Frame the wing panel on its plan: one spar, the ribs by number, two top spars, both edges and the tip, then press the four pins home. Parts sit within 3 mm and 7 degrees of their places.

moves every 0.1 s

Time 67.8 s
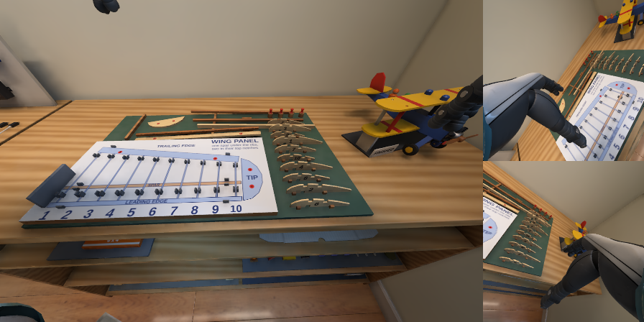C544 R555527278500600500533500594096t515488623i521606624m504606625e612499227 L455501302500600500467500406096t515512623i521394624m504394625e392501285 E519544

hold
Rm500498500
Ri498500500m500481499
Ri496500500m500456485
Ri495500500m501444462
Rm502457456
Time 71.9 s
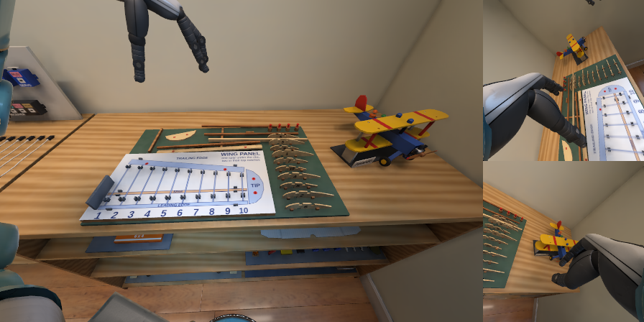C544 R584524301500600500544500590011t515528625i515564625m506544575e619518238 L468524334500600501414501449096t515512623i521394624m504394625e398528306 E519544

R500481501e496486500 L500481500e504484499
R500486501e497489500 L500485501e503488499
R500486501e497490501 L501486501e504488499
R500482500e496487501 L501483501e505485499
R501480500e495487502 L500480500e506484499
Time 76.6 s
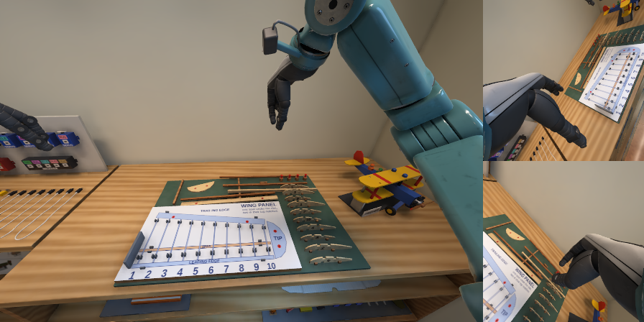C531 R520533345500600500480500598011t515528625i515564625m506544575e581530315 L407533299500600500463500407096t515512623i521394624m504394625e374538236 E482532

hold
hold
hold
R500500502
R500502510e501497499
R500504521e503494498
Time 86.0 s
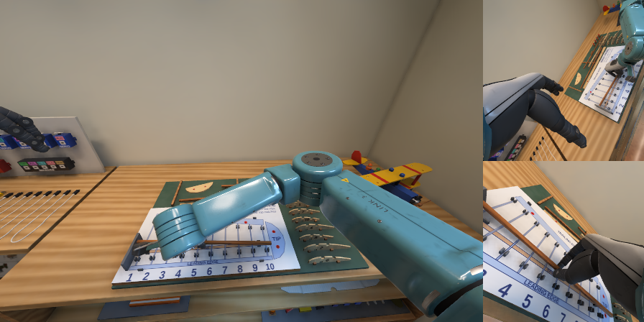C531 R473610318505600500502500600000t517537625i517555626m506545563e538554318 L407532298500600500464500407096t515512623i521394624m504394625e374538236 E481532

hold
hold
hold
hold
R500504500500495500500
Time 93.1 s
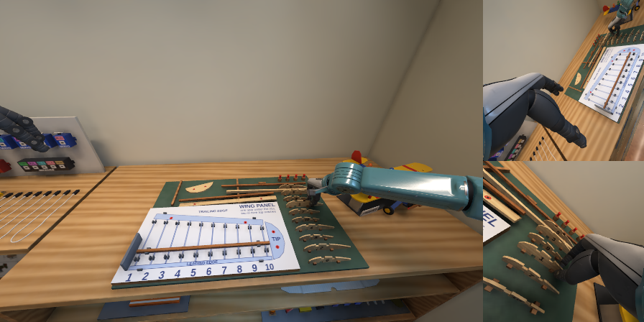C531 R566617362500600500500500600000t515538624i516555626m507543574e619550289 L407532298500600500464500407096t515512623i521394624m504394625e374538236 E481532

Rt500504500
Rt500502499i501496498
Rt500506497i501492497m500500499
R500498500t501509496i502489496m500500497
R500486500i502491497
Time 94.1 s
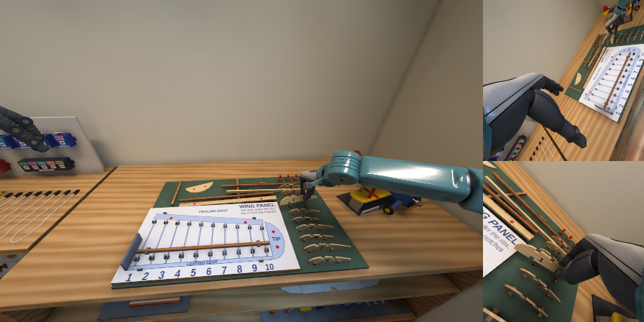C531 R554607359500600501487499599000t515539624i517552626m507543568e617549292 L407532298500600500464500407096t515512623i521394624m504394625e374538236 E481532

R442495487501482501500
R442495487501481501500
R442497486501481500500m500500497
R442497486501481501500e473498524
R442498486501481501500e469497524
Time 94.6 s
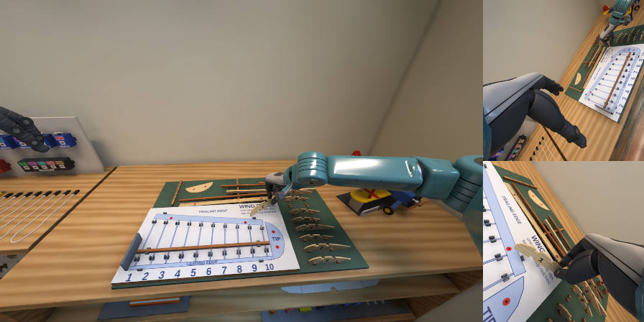C531 R523605352499600503454497589000t515539624i517552626m507544564e604548305 L407533298500600500464500407096t515512623i521394624m504394625e374538236 E481532

R442497487501481501500m500501499e467498523
R443498487501481501500e463500522
R443499487501481501500e462500520
R442499487501482501500e459500518
R442499487501482501500e456501516
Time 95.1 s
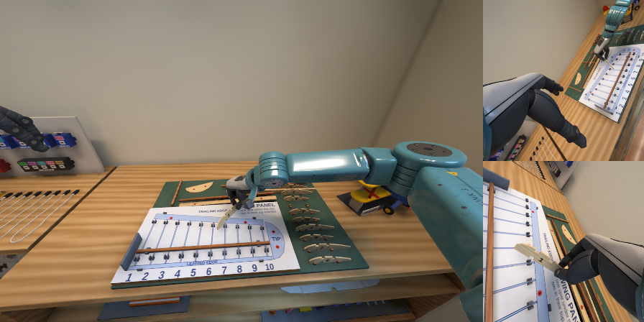C531 R492604345497600504426495568000t515539624i517552626m507544563e583547316 L407532298500600500464500407096t515512623i521394624m504394625e374538236 E481532

R442499486501481502500e455501513
R443500487500481502500e454501510
R443500487501481502500t502508498m500501499
R443501487501481502500
R442501487501482501500
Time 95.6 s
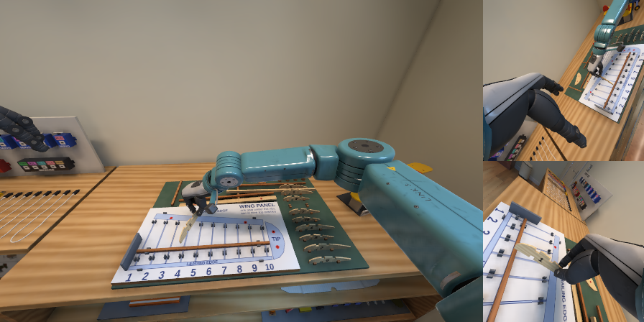C531 R461604337494600503408493538000t516539624i517552626m507545563e558548321 L407532298500600500464500407096t515512623i521394624m504394625e374538236 E481532

R442501487501482501500
R443503487500481502500
R446505488500482502500e448512486
R454507490501485502500
R465508493501489501500
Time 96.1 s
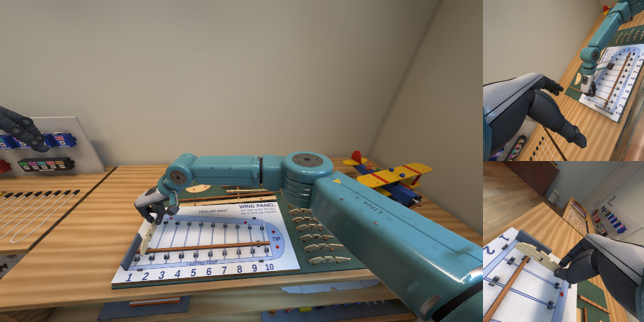C531 R431606331491600500401491506000t516539624i517552626m507545562e530554315 L407533299500600500464500407096t515512623i521394624m504394625e374538236 E481532

R482511496501494501500
R494510499
R500506501
hold
hold
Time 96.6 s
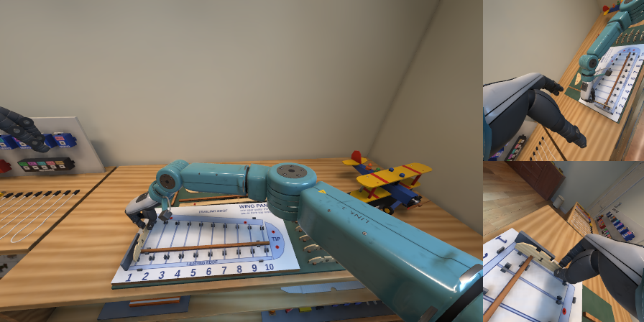C531 R426610329490600501400490501000t516539624i517552626m507545562e524558313 L407533299500600500464500407096t515512623i521394624m504394625e374538236 E481532

hold
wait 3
R499502501500502500500
R499503501499505501500t502509497
R499504500
R500504501
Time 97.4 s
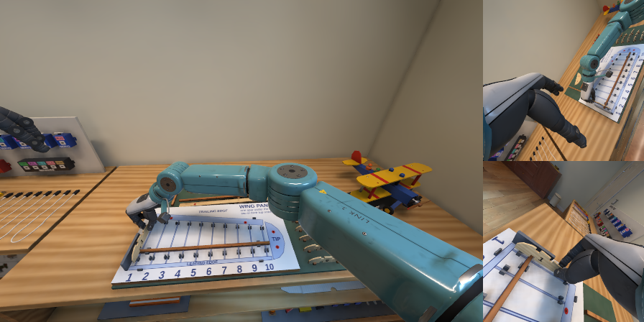C531 R426611330489599500401489505000t516539624i517552626m507545562e524558313 L407533299500600500464500407096t515512623i521394624m504394625e374538236 E481532

R500504501
R500503500
R500502499
R500501498
R500501498
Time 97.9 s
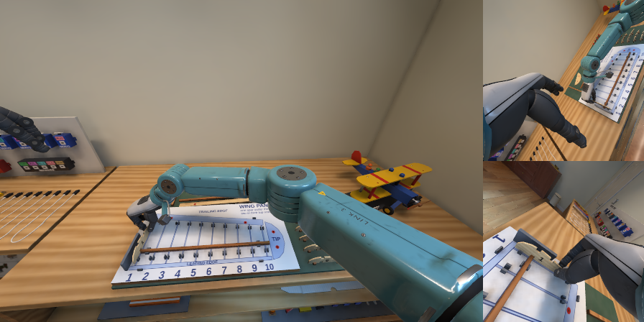C531 R426612329489599500401489505000t516539624i517552626m507545562e524559312 L407533299500600500464500407096t515512623i521394624m504394625e374538236 E481532

R500501499
R500502500
R500503501
R500503501
R500502500
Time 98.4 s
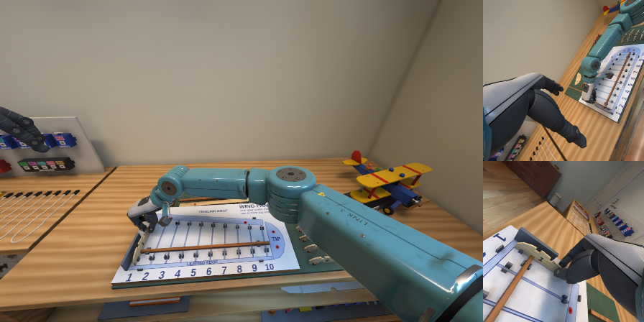C531 R426613330489599500401489505000t516539624i517552626m507545562e524560312 L407533299500600500464500407096t515512623i521394624m504394625e374538236 E481532

R500501500
R500501500
hold
hold
Rt502507498i500493498
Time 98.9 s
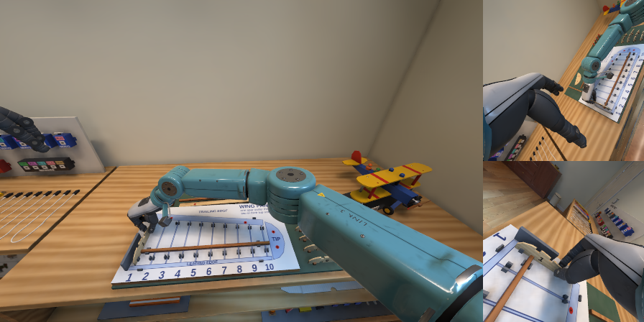C531 R426614330489599500401489505000t516539624i517552626m507545562e524560312 L407533299500600500464500407096t515512623i521394624m504394625e374538236 E481532

Rt501502499i500498499
Rt500499500i501500500
Rt500499500i501502500
Rt500499500i500504500
Rt500498500i499507501
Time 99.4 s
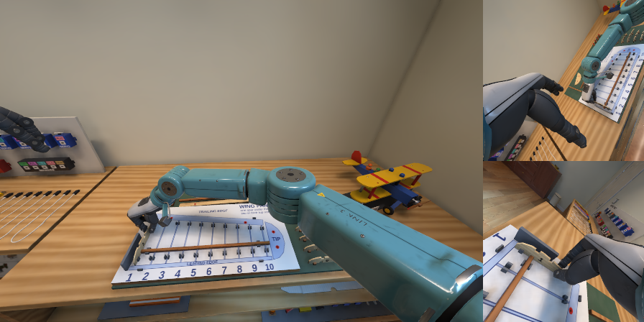C531 R426614330489599500401489505000t516537624i518552626m507545562e524560312 L407533299500600500464500407096t515512623i521394624m504394625e374538236 E481532

Rt500495500i498510500m500499502
Rt500494500i498510499m500499505
Rt500497500m500499506
Ri499503499
Ri499500500m500498505
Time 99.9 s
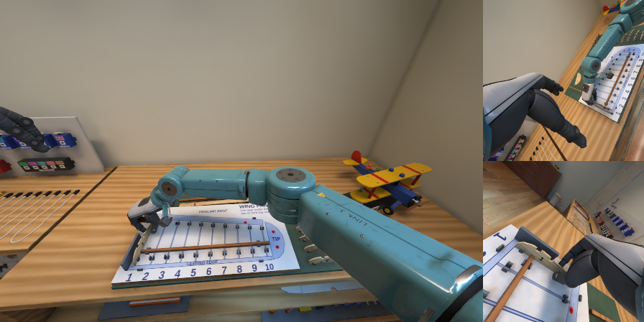C531 R426614330489599500401489505006t516532624i516562625m507544568e524560312 L407533299500600500464500407096t515512623i521394624m504394625e374538236 E481532

Ri500499500m500498504
Rm500499504
Rt499501500i500499500
hold
R500498500m499501501
R500489500m499501501
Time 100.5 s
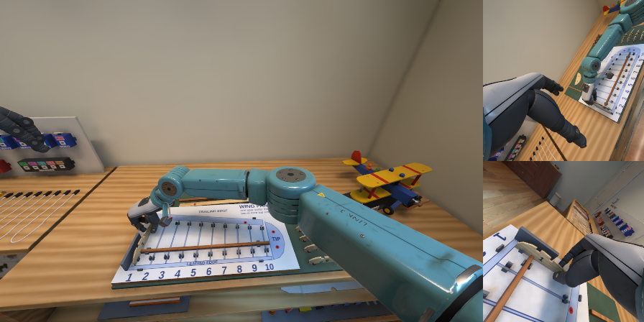C531 R426614330489599500401489505004t515533624i515561625m507543573e524560312 L407533299500600500464500407096t515512623i521394624m504394625e374538236 E481532

R500479500
R500474500e503483504
R504476500m500500501e506483505
R520485502e524489510
R538494503e541494515
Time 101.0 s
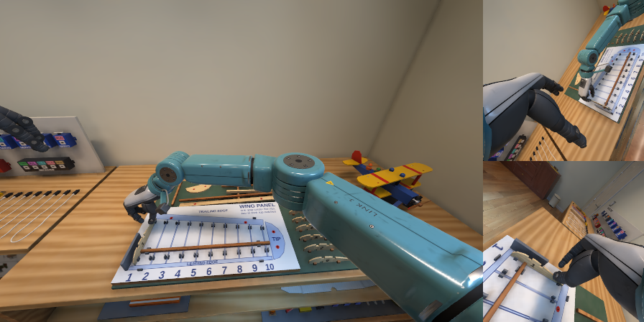C531 R430603330489599501401489505004t515533624i516561625m506543574e529553315 L407533298500600500464500407096t515512623i521394624m504394625e374538236 E481532

R548500504e550497515
R549501504500500500500e550498512
R548501503e548498508
R545500503e544499504
R529500502e528500501
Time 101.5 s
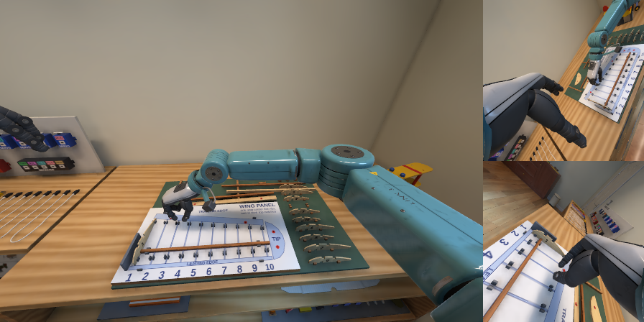C531 R455602332489599501401489506004t515533624i516561625m506543574e555551321 L407532298500600500464500407096t515512623i521394624m504394625e374538236 E481532

hold
hold
hold
B500501500
B499508500
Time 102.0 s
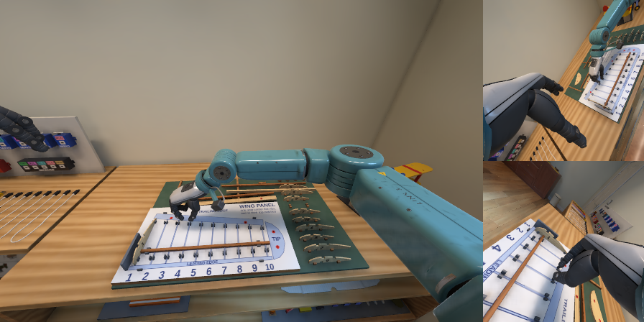C531 R457602332489599501401489505004t515533624i516561625m506543574e557552321 L407532298500600500464500407096t515512623i521394624m504394625e374538236 E481532

B497521500
B495536500
B493547500
B492554500
B492555500
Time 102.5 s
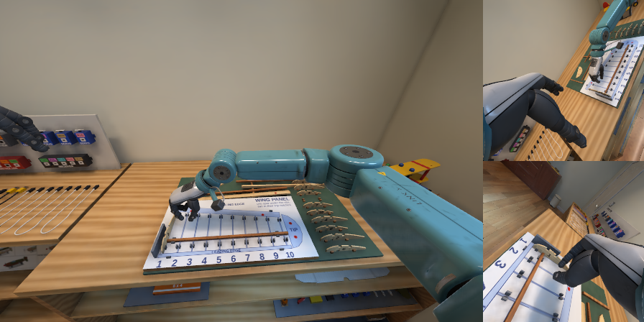C531 R457602332489599501401489505004t515533624i516561625m506543574e557552321 L407532298500600500464500407096t515512623i521394624m504394625e374538236 E481532

B493552500
B494545500
B496533500
B498519500
hold
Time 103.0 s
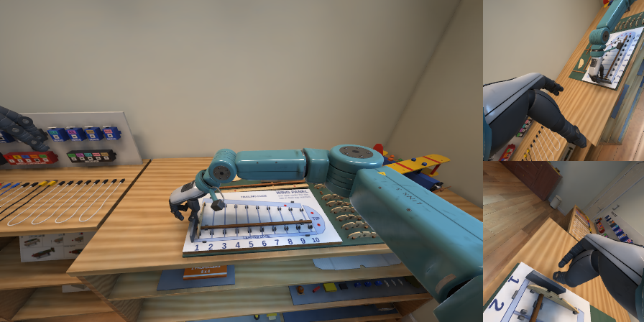C531 R458602332489599501401489505004t515533624i516561625m506543574e558552321 L407533298500600500464500407096t515512623i521394624m504394625e375538236 E481532

hold
hold
hold
R499500499
hold
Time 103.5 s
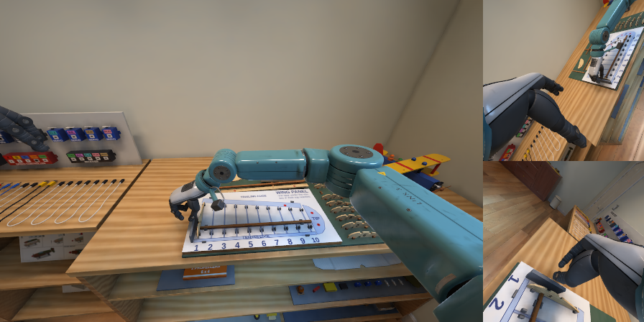C531 R457602332489599501401489505004t515533624i516561625m506543574e557552321 L407532298500600500464500407096t515512623i521394624m504394625e374538236 E481532

hold
hold
hold
Re500512499
Re500528497
R500501500e498536495
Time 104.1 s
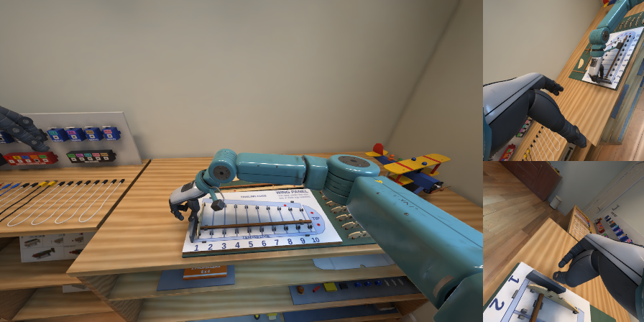C531 R457602332489599501401489505004t515533624i516561625m506543574e557557320 L407532298500600500464500407096t515512623i521394624m504394625e374538236 E481532

Re496537493
Re493536491
Re490536489
Re488535487
Re485533485
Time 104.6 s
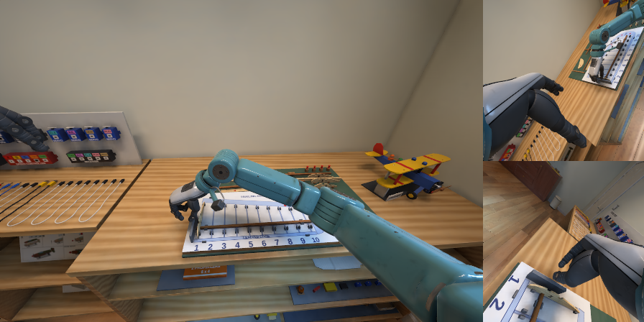C531 R457602332489599501401489505004t515533624i516561625m506543574e553576315 L407532298500600500464500407096t515512623i521394624m504394625e374538236 E481532

Re482531483
Re479530481
Re477527479
Re475524478
Re472521477
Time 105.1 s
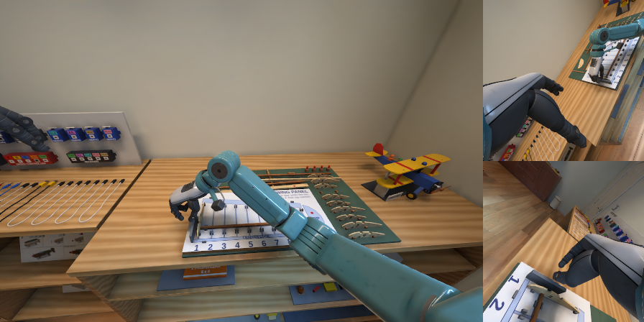C531 R457603332489599501401489506004t515533624i516561625m506543574e542592305 L407532298500600500464500407096t515512623i521394624m504394625e374538236 E481532

Re470518476
Re470514476
Re479508483
hold
hold
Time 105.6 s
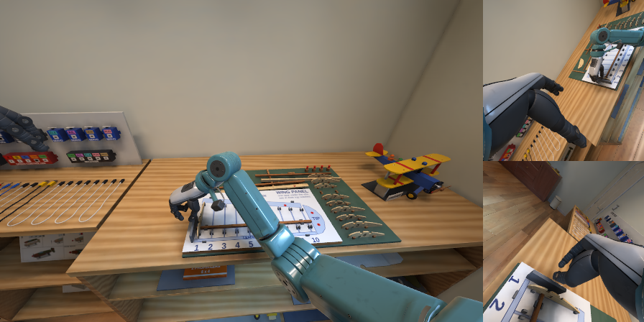C531 R457602332489599501401489506004t515533624i516561625m506543574e530598295 L407532298500600500464500407096t515512623i521394624m504394625e374538236 E481532

hold
hold
R511500500e511502503
R523500501500501500500e525504507
R534500501500502500500e537505509
R541500502500503500500e546504510
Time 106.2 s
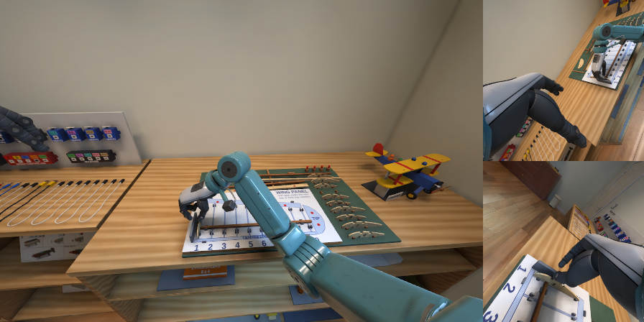C531 R466603332489599502401489507004t515533624i516561625m506543574e540599297 L407532298500600500464500407096t515512623i521394624m504394625e374538236 E481532

R550500502499506500500e551505506
R558500502499508499500
R561500502499511499500
R561499502499513499500
R562500503499515498500
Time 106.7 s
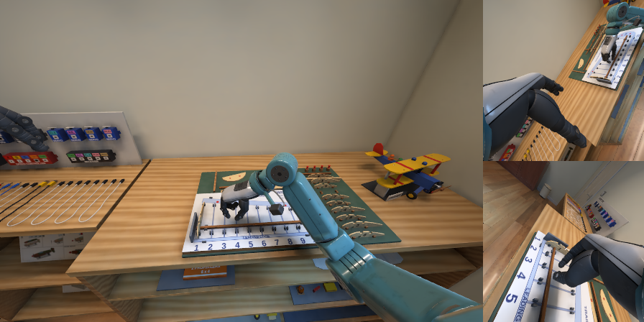C531 R496602333490599503403490524004t515533624i516561625m506543574e566603295 L407532298500600500464500407096t515512623i521394624m504394625e374538236 E481532

R562500503499516498500
R562500503499518498500e539504478
R562500503499519498500e536503475
R562501503499520498500e535502474
R562501503499522498500e532501473
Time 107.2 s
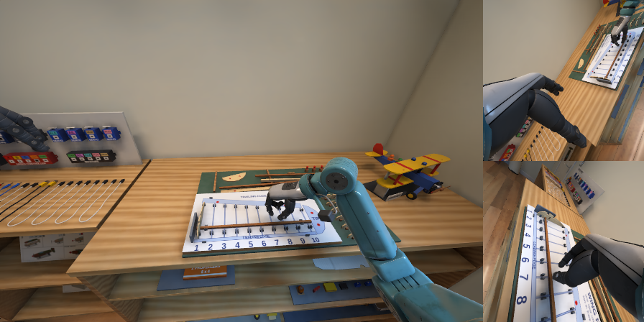C531 R529602335494600504416492554004t515533624i516561625m506543574e588605283 L407532298500600500464500407096t515512623i521394624m504394625e374538236 E481532

R562501503499523498500e528500473
R562502503498524498500e526498472
R562503503498525498500e531492471
R562503503498526499500e527493472
R561503503498527499500e516498476
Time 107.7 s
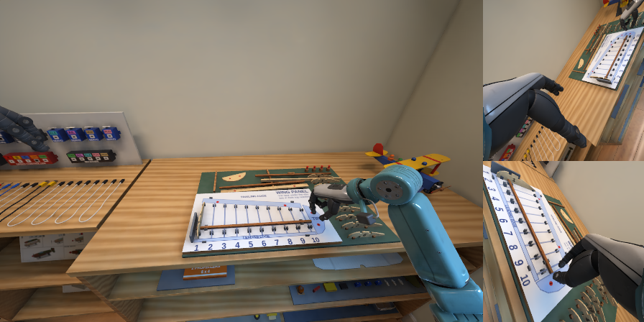C531 R562603336497600503448496585004t515533624i516561625m506543574e603603268 L407532298500600500464500407096t515512623i521394624m504394625e374538236 E481532

R560504503498527498500e507501480
R558506503498526498500
R554508502498526499500
R545512502498522499500
R533516502498517499500
